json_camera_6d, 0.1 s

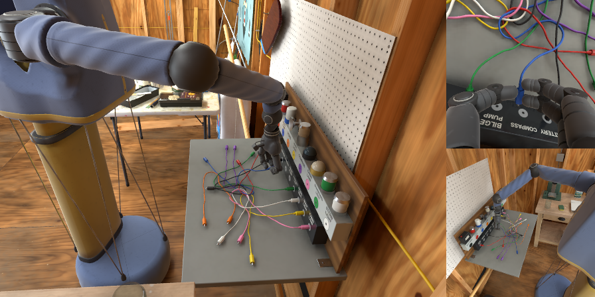R 203 87 1251, 7 80 59, -34 -54 77, 6, tips 0 -16 159, 15 11 161, -15 13 160. Base. Camera 837, 1 -84 -54
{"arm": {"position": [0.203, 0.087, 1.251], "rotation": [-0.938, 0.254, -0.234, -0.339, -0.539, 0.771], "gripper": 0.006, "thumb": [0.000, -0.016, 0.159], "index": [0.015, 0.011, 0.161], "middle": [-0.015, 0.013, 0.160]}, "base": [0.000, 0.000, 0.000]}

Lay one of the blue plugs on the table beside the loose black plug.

{"arm": {"position": [0.219, 0.120, 1.244], "rotation": [-0.987, 0.150, -0.058, -0.133, -0.552, 0.823], "gripper": 0.000, "thumb": [0.000, -0.013, 0.157], "index": [0.015, 0.007, 0.159], "middle": [-0.015, 0.010, 0.159]}, "base": [0.000, 0.000, 0.000]}
